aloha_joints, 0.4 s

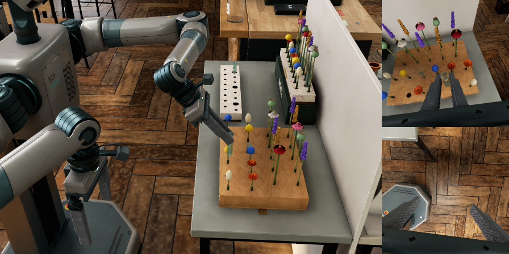R joints 105 83 -84 133 -74 104 -127, 377 -424 186, 0 0 -100, 0 -100 0, 128. L joints 96 8 -90 105 57 -97 100, 656 -60 181, 64 6 -76, 9 -100 0, 20. Torso joints 585. Base. Camera 715 -1048 926, -14 80 -58, 99 16 -1
[1.684, 0.138, -1.573, 1.833, 0.991, -1.694, 1.744, 0.16, 1.826, 1.447, -1.460, 2.330, -1.294, 1.809, -2.221, 1.00, 0.585, 0.000, 0.000, 0.000]

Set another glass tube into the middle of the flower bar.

[1.736, 0.449, -1.525, 2.043, 1.056, -1.678, 1.639, 0.13, 1.826, 1.447, -1.460, 2.329, -1.294, 1.809, -2.222, 1.00, 0.585, 0.000, 0.000, 0.000]
